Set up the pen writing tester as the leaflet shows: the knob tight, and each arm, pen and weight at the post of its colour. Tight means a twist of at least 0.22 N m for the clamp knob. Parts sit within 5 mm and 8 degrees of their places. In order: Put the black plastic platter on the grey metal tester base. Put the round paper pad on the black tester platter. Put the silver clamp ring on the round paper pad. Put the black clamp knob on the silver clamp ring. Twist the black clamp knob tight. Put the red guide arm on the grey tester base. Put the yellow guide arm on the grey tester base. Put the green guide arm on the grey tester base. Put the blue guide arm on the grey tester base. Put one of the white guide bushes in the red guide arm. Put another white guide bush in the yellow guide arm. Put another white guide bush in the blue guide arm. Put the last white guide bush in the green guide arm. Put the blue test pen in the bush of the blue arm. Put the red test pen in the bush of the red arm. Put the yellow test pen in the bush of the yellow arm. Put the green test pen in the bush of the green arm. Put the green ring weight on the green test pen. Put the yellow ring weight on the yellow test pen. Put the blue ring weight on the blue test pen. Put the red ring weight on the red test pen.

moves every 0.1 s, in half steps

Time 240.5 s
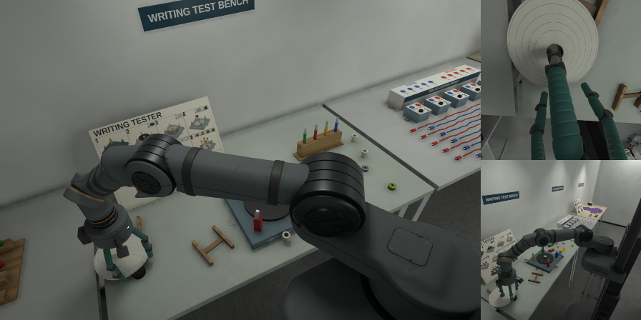C542 R408689355500600500519500598092e458587342

R498516499
hold
R500500500
R500500500500500500485
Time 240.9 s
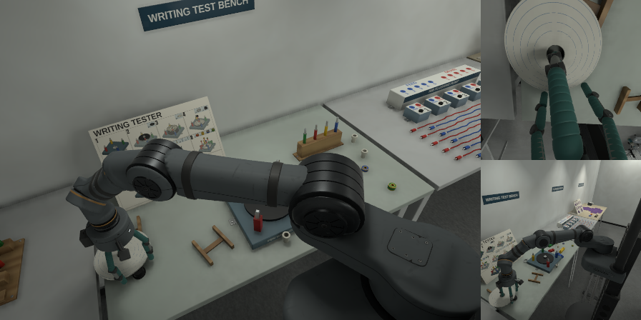C542 R407692355500600500519500598092e457589342

R500500500
hold
hold
hold
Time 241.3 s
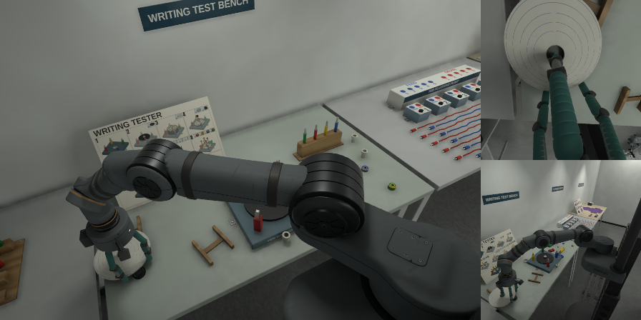C542 R407692355500600500519500598080e457589342

hold
R500500500500500500496
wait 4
R500480500
R506458502
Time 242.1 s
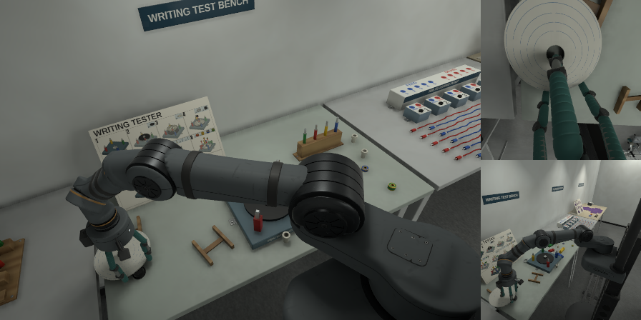C542 R407691355500600500519500598079e458588342

R526436511500498500500
R552428520502496501500
R575434529501496503500
R592448533501494503500e575414534
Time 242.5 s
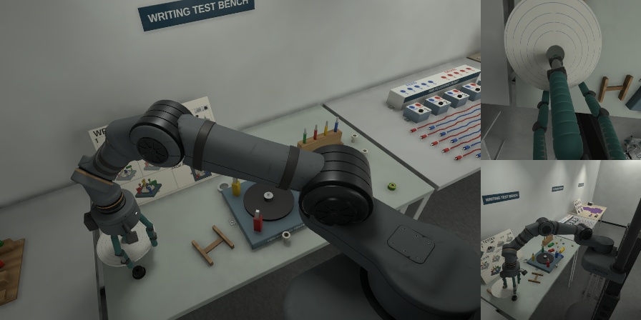C542 R417677359498600502516499599079e466569346

R600458536503492503500
R602460536503492503500
R600460536503492503500
R599462538503492503500
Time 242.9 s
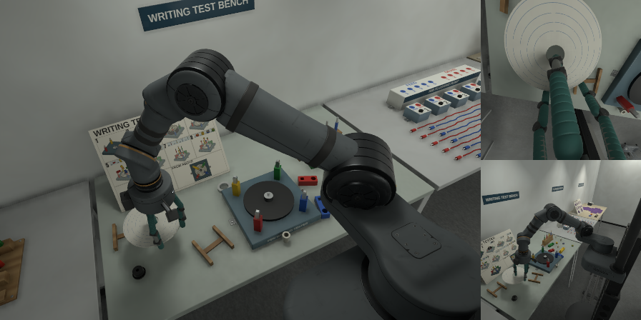C542 R438668367494600504510496599079e484553353

R599464538503492503500
R601466538501492503500
R602472536503492503500
R602478536503492503500
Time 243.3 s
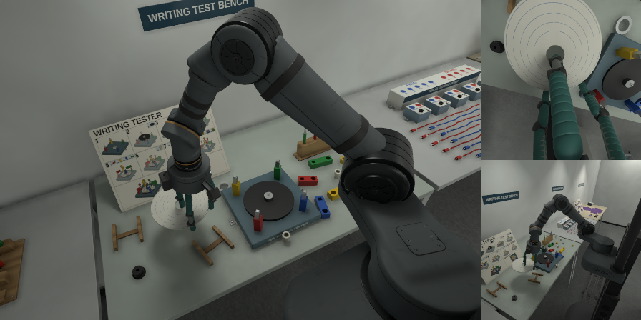C542 R456661375490599506505495600079e502541358

R603486539503492503500
R605490540503492503500
R605494540503492505500
R605494540503492505500
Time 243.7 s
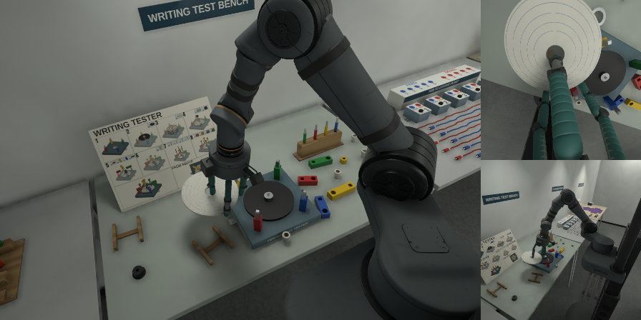C542 R479658384486599508499492600079e520536363

R605492540503492505500
R605492540503492505500
R605494540503492505500
R606496538503492505500
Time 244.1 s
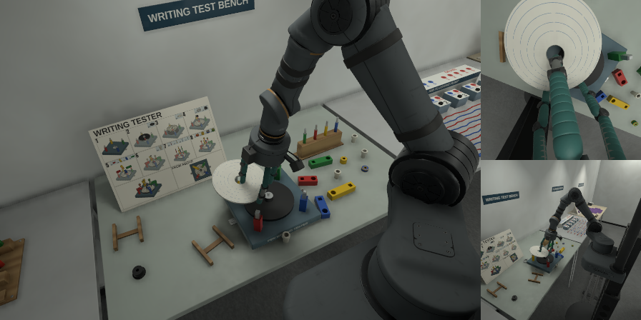C542 R504657394481598509493489599079e541534366

R601502538503492505500
R593514536503492505500
R568540525503492505500
R537564515503494505500
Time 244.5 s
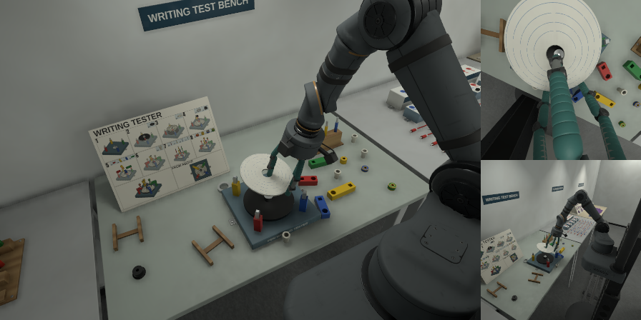C542 R523661401476597509488488599079e558540368

R515578507
R503576503502498501500
R500558500502498501500
R500536500
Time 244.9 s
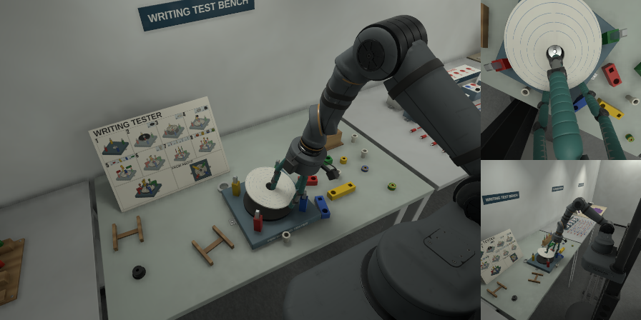C542 R524676402475596509486487598079e559553370

R500518500
hold
R497502501
R498500499
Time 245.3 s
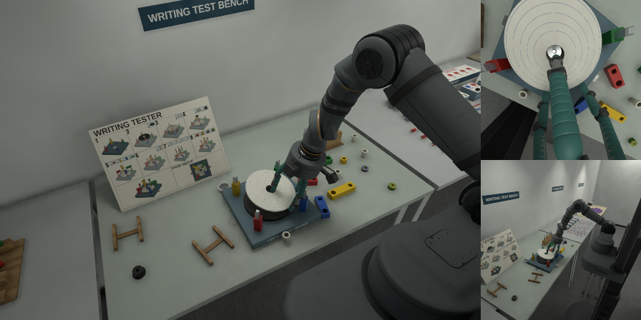C542 R524679402475596510486486598079e559556370

hold
hold
R500500500
R500504500501498503500
R500508500
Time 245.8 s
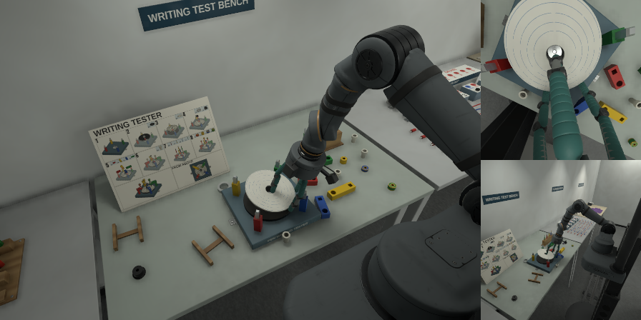C542 R524679402474596510485486598079e560557370

R501510498
R498512499499500502500
R500512500
R502512501
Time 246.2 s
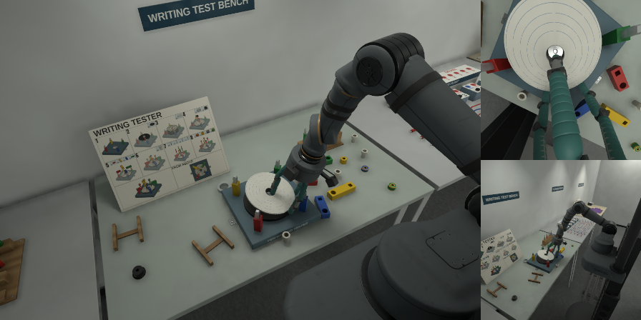C542 R524682402474596509485486598079e560560370

R500510500
R500510500
R500508500
hold
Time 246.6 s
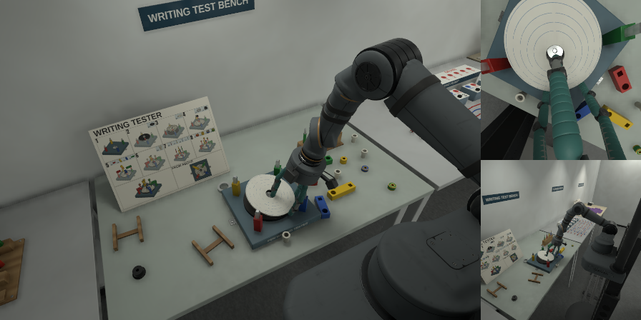C542 R524684402473596509485486598079e560562370

hold
hold
hold
R500500500500500500510
R500500500500500500503
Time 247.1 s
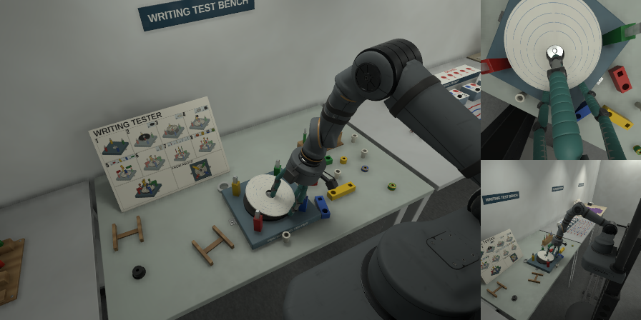C542 R524684402473596510485486598080e560562370

R500498500500500500493
hold
R500500500
hold
R500500500500500500505
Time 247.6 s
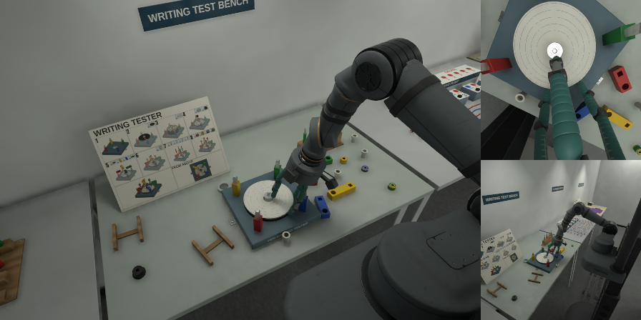C542 R524684402473596510485486598074e560562370

hold
hold
hold
hold
hold
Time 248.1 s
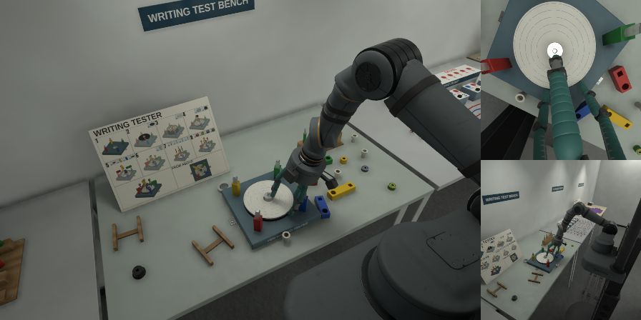C542 R524684402473596510485486598079e560562370

R500478500
R500452500
R500426500
R498410499500500500486
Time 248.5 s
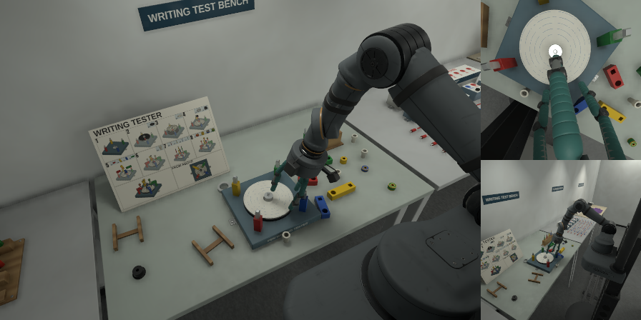C542 R524675402473596510485486598079e561553368

R490410505498502499500
R477426511499504497500
R449452527497512495500
R422478543495520490500
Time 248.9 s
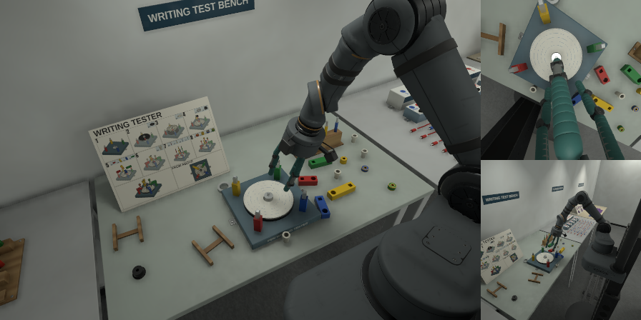C542 R519658405475596511490486599065e558539368

R406498553494524487500
R401508555496526488500
R404510554495528490500
R406508553495528490500
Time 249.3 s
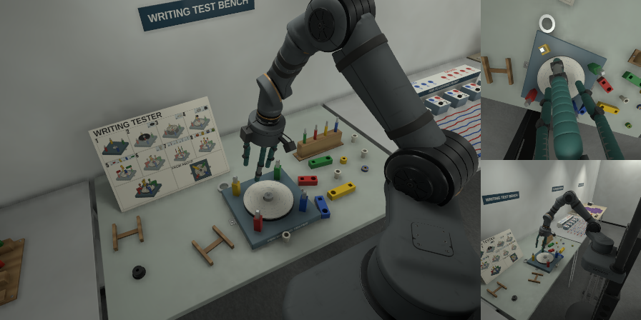C542 R499659416485598509507492599065e536542378

R406510555495526490500
R404514554495526490500
R407522551494526492500
R416534548494526492500
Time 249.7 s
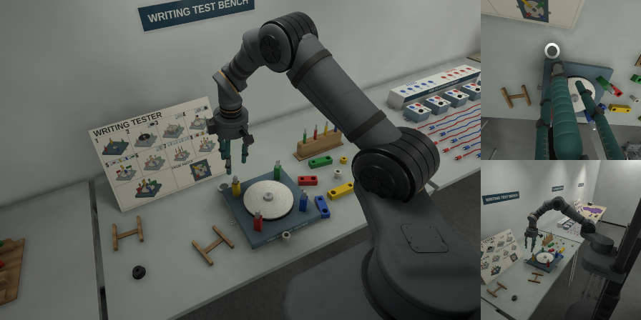C542 R479662426494600506526496596065e516554386

R442560533494526494500
R466582518494524494500
R489588509495518496500
R497580503498512499500
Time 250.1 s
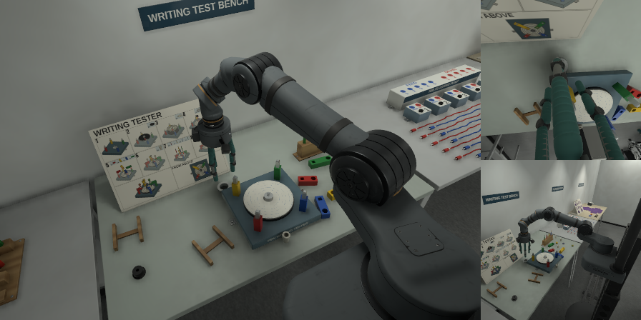C542 R470677431500600500542500591065e504574391

R502558501500508500500
R500536500
R500518500
R498510499
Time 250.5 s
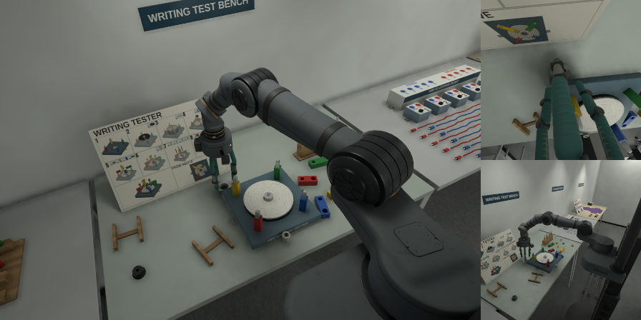C542 R470686431500600500546500589065e503581392

hold
hold
hold
R502516501
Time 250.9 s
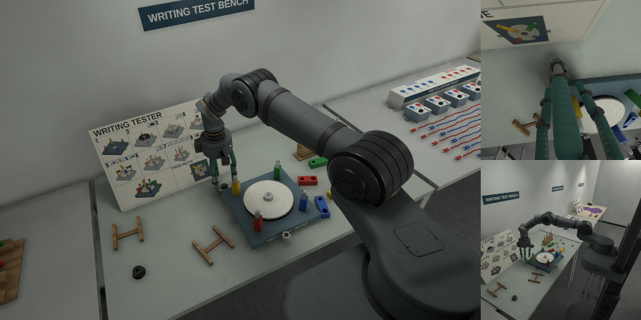C542 R470687431500600500545500589065e503581392

R503532499
R500536500
R500530500
R502518501
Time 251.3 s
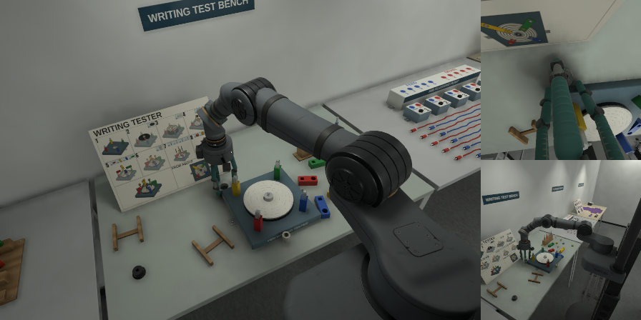C542 R471693431500600500545500589065e502587392

hold
hold
R500500500500500500479
hold
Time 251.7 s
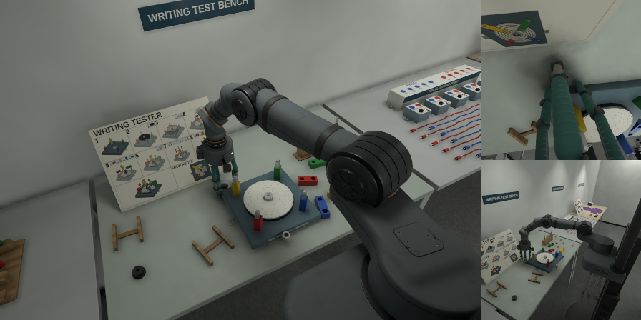C542 R471694431500600500545500589064e502587393

hold
hold
hold
hold
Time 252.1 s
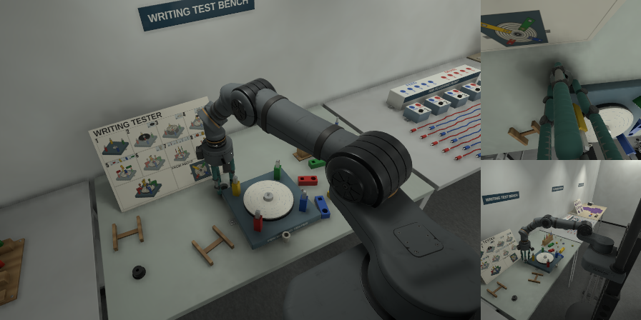C542 R470694431500600500545500589047e502587392

hold
R502500501500498500496
hold
R502500501500500500500
hold
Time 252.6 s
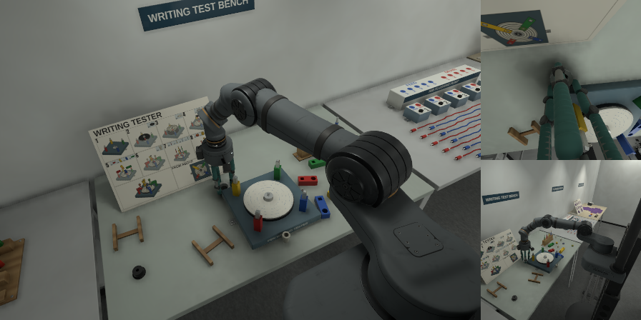C542 R470694431500600500545500589047e502587392

hold
hold
hold
R500480500
R500456500
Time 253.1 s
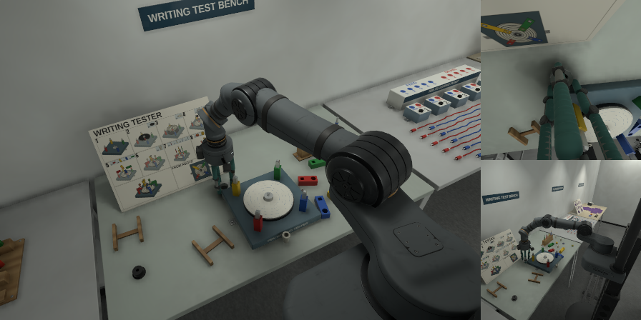C542 R471693431500600500545500589047e502586393

R502424501
R501404498
R499390497
R503392497
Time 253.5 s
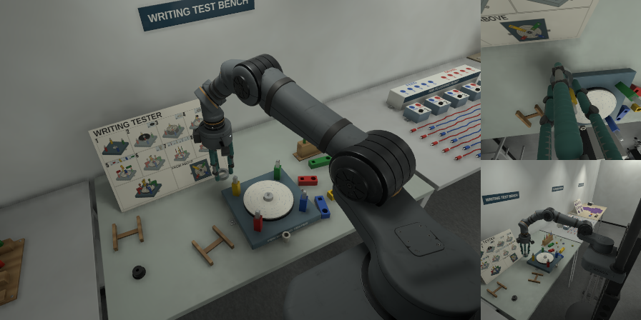C542 R471674431499600501545500589047e505571391

R516408489
R535432478
R560462461
R583488448
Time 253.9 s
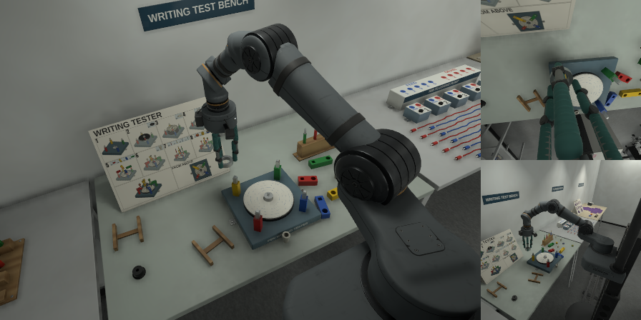C542 R478659427500600501545499589047e512555387

R594500439e570444475
R597506438
R596518440
R589532443
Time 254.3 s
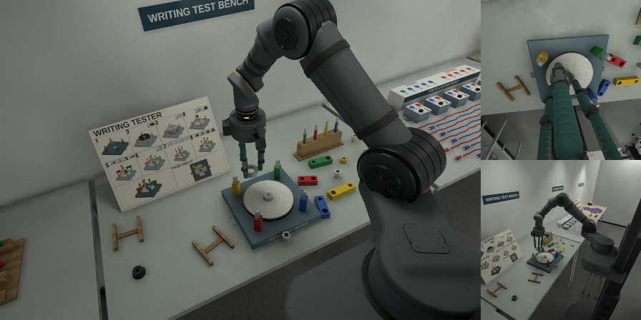C542 R499660414499600501545499589047e526544381

R568548455
R548558470
R524550485
R508534494
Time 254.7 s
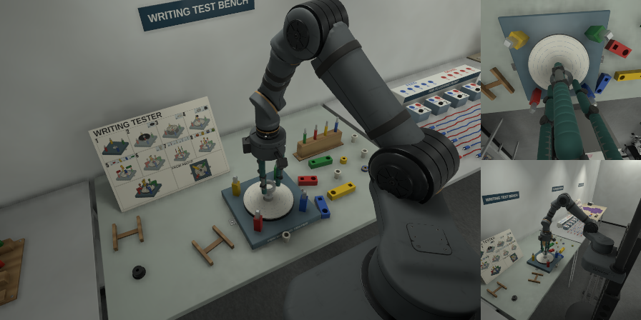C542 R510671408500600500545500589047e530547383

R501518498
R500508500
hold
hold
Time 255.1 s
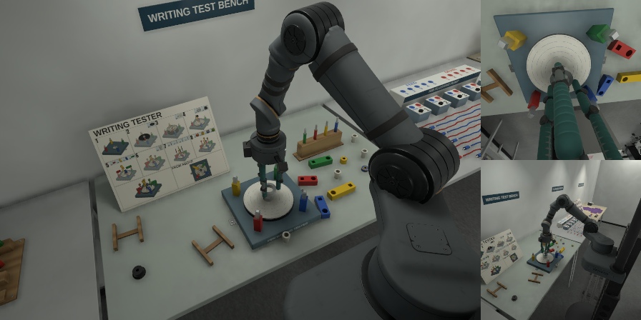C542 R510674408500600500545500589047e529549384

R500500500
R500504500
R500510500
R500512500
R500512500
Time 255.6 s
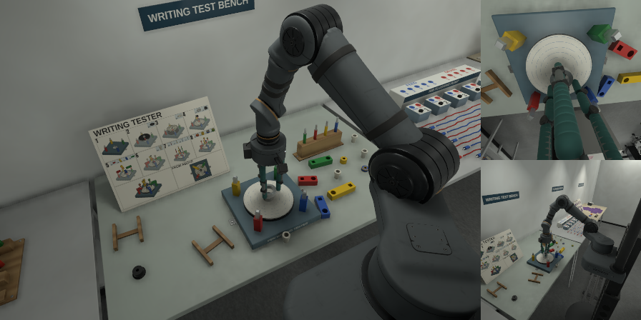C542 R510675408500600500545500589047e529550385

R500510500
R500510500
R500512500
R500512500
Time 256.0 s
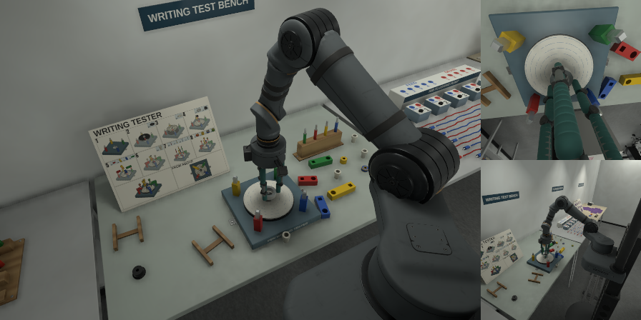C542 R510678408500600500545500589047e528552385

R500510500
R500510500
R500512500
R501512498
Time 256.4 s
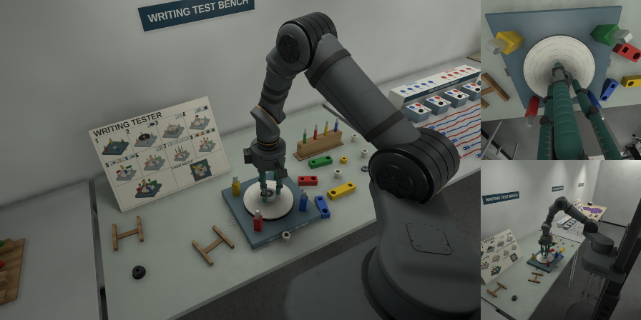C542 R510680408500600500545500589047e527554386

R500510500
R500510500
R500506500
hold
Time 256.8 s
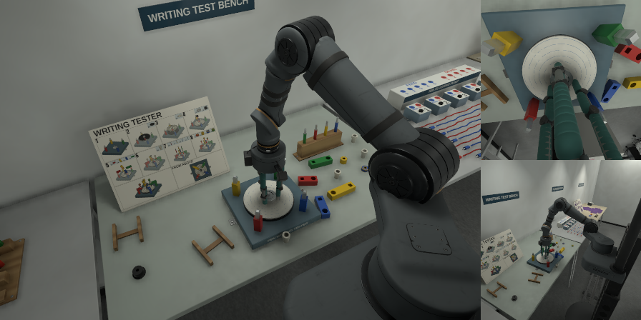C542 R510682408500600500545500589047e527555387

R500500500
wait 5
R500500500500500500510
hold
hold
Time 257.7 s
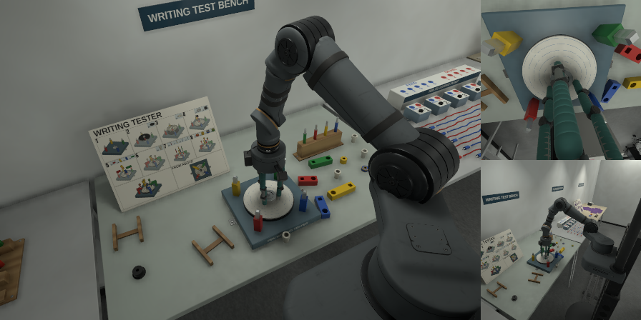C542 R510682407500600500545500589056e527555387

hold
R500492500
R500474500
R497454497500500500489
